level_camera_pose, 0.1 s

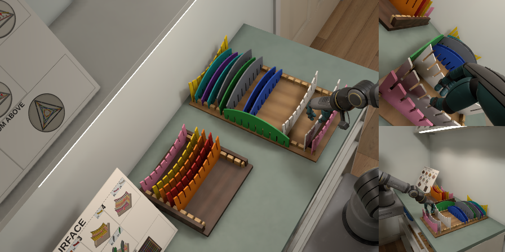R 210 1359 897, -4 100 3, -83 -5 55, 13, tips 13 26 104, 18 52 106, 3 52 105. Base. Camera 1453, -11 83 55, 99 14 0
R553840474496600503417495555013t500500500i500500500m500500500 B500500500

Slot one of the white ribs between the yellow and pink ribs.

R552845474496600503417495555013m500501500
